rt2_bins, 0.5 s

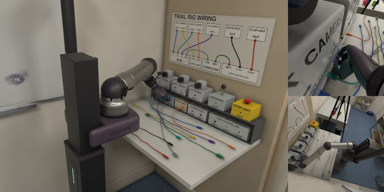R 698 298 40, 48 12 -87, 7 -99 -10, 3, tips 16 36 106, 18 64 108, 7 45 63, -10 43 56, -22 42 51. Base. Camera -447 -806 683, 60 71 -36, 77 -64 4

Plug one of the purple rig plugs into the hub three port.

0 122 129 128 128 128 128 234 125 108 140 125 148 139 128 128 128 128 128 128 128 128 128 128 128 128
